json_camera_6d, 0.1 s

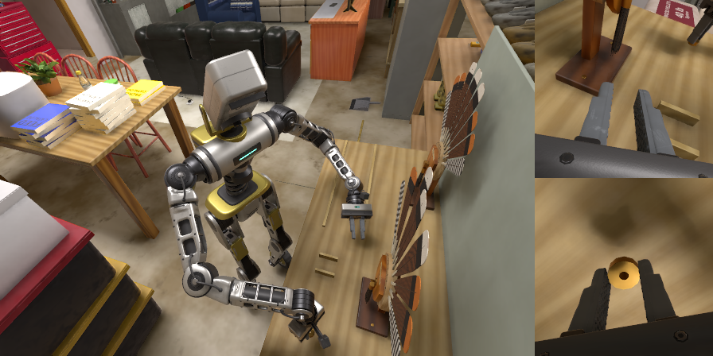R 136 491 835, 20 74 65, -71 56 -42, 28. L 341 219 978, -6 91 -41, -99 0 15, 22. Base. Camera 1015, -10 -70 -71
{"right": {"position": [0.136, 0.491, 0.835], "rotation": [0.675, 0.378, -0.633, -0.711, 0.561, -0.423], "gripper": 0.028}, "left": {"position": [0.341, 0.219, 0.978], "rotation": [-0.133, -0.410, -0.902, -0.989, -0.002, 0.147], "gripper": 0.022}, "base": [0.000, 0.000, 0.000]}

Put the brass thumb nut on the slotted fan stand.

{"right": {"position": [0.146, 0.473, 0.832], "rotation": [0.632, 0.272, -0.726, -0.710, 0.580, -0.400], "gripper": 0.000}, "left": {"position": [0.341, 0.219, 0.978], "rotation": [-0.132, -0.410, -0.902, -0.989, -0.002, 0.146], "gripper": 0.022}, "base": [0.000, 0.000, 0.000]}
